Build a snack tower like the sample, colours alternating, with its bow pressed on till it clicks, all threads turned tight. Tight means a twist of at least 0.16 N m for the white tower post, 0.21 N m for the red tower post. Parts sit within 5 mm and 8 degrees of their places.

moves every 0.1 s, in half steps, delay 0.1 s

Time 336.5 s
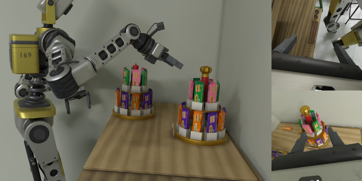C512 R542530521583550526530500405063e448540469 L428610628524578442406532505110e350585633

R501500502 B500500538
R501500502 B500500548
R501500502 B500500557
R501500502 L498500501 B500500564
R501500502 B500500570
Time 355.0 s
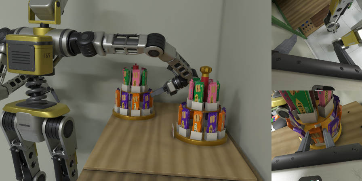C512 R524579609415550519522500598035e522514560 L384610639558578476429532437110e326585588

hold
R500500500500498500523
hold
hold
hold
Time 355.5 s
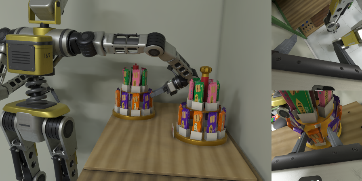C512 R524579609415550518521500598058e522513561 L384610639558578476429532437110e326585588

R500492500e496500491
R500476500e497492484 Le502500499
R509470500497500493500e497476495
R524474504489498481500
R540490505481496469500
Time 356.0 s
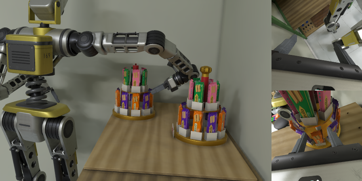C512 R526574609417554517521501598058e522511560 L384610639558578476429532437110e326585588

R555512505475496461500
R565518502474498455500
R569506501476500449500
R570490493478502449500
R571482486480506449500
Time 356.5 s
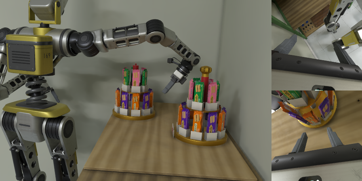C512 R542575609446584500523515596058e521500568 L384610639558578476429532437110e326585588

R573482476484508448500
R575484467486510447500
R575494458487512449500
R578510450488514451500
R577530443491514453500
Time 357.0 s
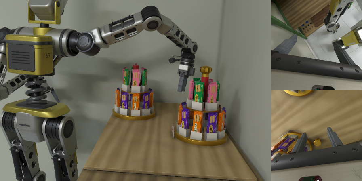C512 R562572601491599489539514591058e517486567 L384610639558578476429532437110e326585588

R575550438493514457500
R567564440495514462500e508514512
R557574442496512469500
R544566453498510477500
R529548468498506486500
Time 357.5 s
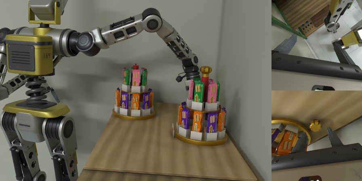C512 R580587584524596482553502584058e517488568 L384610639558578476429532437110e326586588

R515526484498502492500
R504510494
hold
hold
hold
R503512501
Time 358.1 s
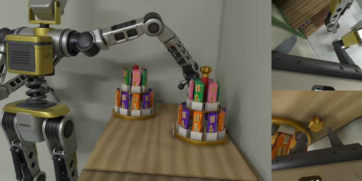C512 R583592581528594481555500583058e519492569 L384610639558578476429532437110e326586588

R502524499500502500500
R501538497
R502542499
R500538500
R500530500
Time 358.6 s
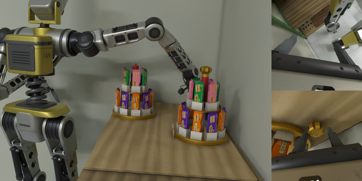C512 R584599581528594481556500583058e521498569 L384610639558578476429532437110e326586588

R500516500
hold
hold
R500500500500500500495
hold
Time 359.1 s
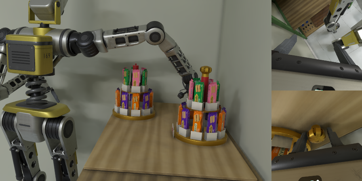C512 R584603581528594481556500583058e521501569 L384610639558578476429532437110e326586588

R500500500500500500495
hold
R500500500500500500495
hold
R500500500500500500495
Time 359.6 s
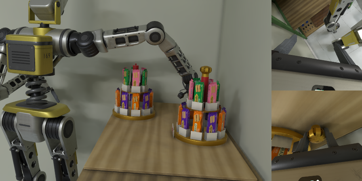C512 R584603581528594481556500583043e522501569 L384610639558578476429532437110e326586588

hold
R500500500500500500495
hold
R500498500500500500495
R500484500
R498464501500502500500
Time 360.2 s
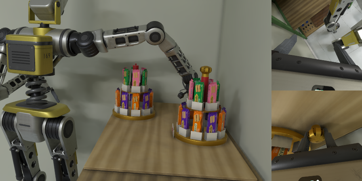C512 R584603581528594481556500583039e521501569 L384610639558578476429532437110e326586588

R486438504501514502500
R471422509504530503500
R454420515506550504500
R441426519507564506500e472432524
R433432523507570506500e469436528
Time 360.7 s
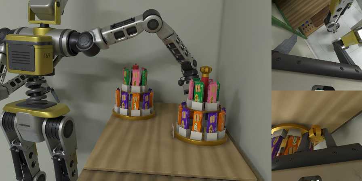C512 R578587583522595478573498569039e517487571 L384610639558578476429532437110e326586588

R431434526507574506500
R429438527506574504500
R429440527505574502500
R427442528504576500500e466456494
R426444531504576500500e472466465
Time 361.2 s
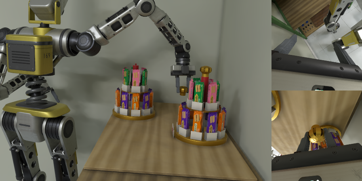C512 R559569590503597476600498507039e507470577 L384610639558578476429532437110e326585588

R428446530504574500500e476476449
R428448530504576500500e479484446
R426448531503576501500e482490442
R426448531503576501500e483496442
R428450530502576504500e486502442
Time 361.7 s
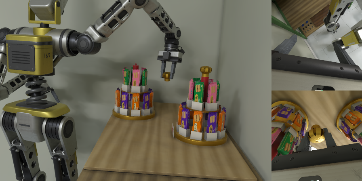C512 R539554598489598483579499439039e500464564 L384610639558578476429532437110e326585588

R427450532503576505500e489508443
R427450532501576506500e490514443
R426452531500576509500e494520445
R428452530501576511500e498524448
R428452530499574512500e499528452
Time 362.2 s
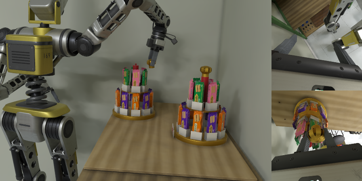C512 R518540607477597497520502402039e497466548 L384610639558578476429532437110e326585588

R430462529500572513500e499526461
R438476527499566516500e495518471
R459502517499542512500e504518480
R482524509501520506500e509516491
R495520503e505508497
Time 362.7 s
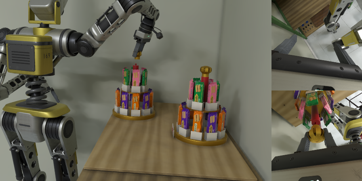C512 R501532614469594513462500408039e496472539 L384610639558578476429532437110e326585588

R500508500
hold
hold
R500506500499502498500
R500514500
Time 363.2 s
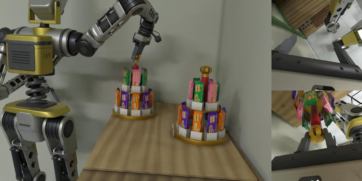C512 R501535614469594515459500409039e497473538 L384610639558578476429532437110e326585588

R500516500
R500514500
R500508500
hold
hold
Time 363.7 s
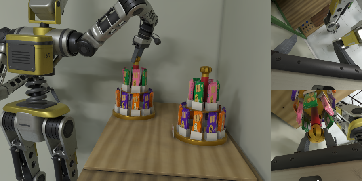C512 R501538614470594515458500409039e497473538 L384610639558578476429532437110e326585588

R500506500
R502510499
R502512499
R500514500
R500514500498500501500
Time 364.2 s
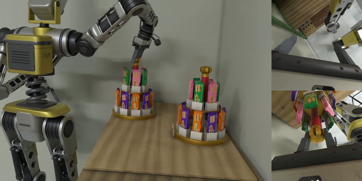C512 R501539614469594515458500409039e498473538 L384610639558578476429532437110e326585588

hold
hold
R500504500
R500498500
R500496500
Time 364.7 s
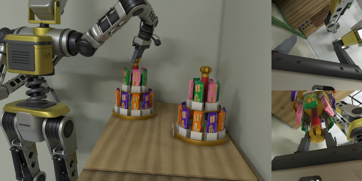C512 R501539614469594514458500409039e498473539 L384610639558578476429532437110e326585588

hold
hold
R500496500500500500527
hold
hold
hold
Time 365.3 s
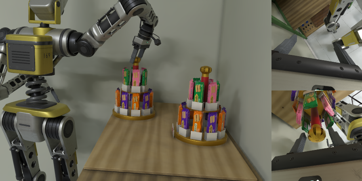C512 R501539614469594514458500409066e498473539 L384610639558578476429532437110e326585588

R502492499
R504476498
R501452497
R497428495e484492490
R474420488e487506477
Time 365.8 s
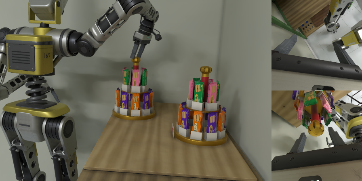C512 R501531614469594514458500409066e496472538 L384610639558578476429532437110e326585588

R436430477e492524464
R407452471e488528457
R392480467e487528459
R387496467e493532466
R391502470e494526474
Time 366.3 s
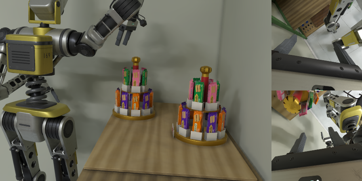C512 R480518607470594514458500409066e492477529 L384610639558578476429532437110e326585588

R410502474e489512481
R438502481e495508489
R464502490e504508498
R486502498e505506502
Re504502503
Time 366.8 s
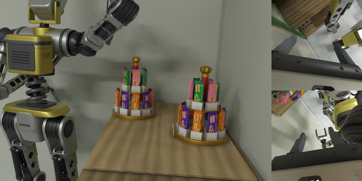C512 R462518602470594514458500409066e491481524 L384610639558578476429532437110e326585588

hold
hold
R500500500
hold
hold
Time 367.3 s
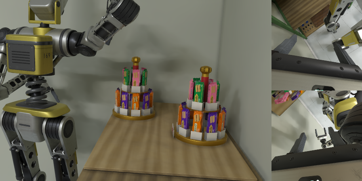C512 R462518602469594514458500409066e491481525 L384610639558578476429532437110e326585588

hold
hold
hold
hold
hold
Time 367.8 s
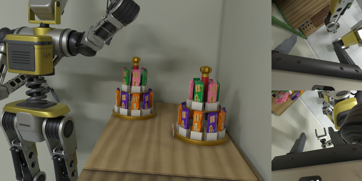C512 R462518602469594514458500409066e491481525 L384610639558578476429532437110e326585588

done
